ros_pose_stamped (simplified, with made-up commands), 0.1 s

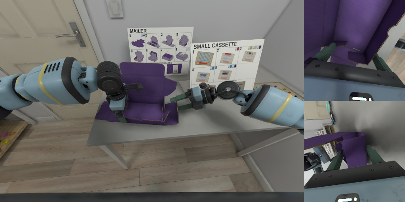R 539 -124 65, 14 83 -55, 6 -56 -83, 72. L 513 127 62, 17 0 -99, -98 -4 -17, 110. Base. Camera 216 -1 449, 67 0 -74, 0 -100 0
right_pose: {position: {x: 0.5391, y: -0.1236, z: 0.0645}, orientation: {x: -0.879, y: 0.008, z: -0.074, w: 0.471}}
right_gripper: {position: 0.0723}
left_pose: {position: {x: 0.5126, y: 0.1268, z: 0.0624}, orientation: {x: -0.720, y: 0.689, z: -0.062, w: 0.057}}
left_gripper: {position: 0.1100}
base: {forward: 0.0000, left: 0.0000, turn_left: 0.000}

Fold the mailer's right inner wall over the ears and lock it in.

right_pose: {position: {x: 0.5401, y: -0.1173, z: 0.0679}, orientation: {x: -0.889, y: 0.009, z: -0.071, w: 0.452}}
right_gripper: {position: 0.0803}
left_pose: {position: {x: 0.5105, y: 0.1271, z: 0.0548}, orientation: {x: -0.721, y: 0.690, z: -0.050, w: 0.044}}
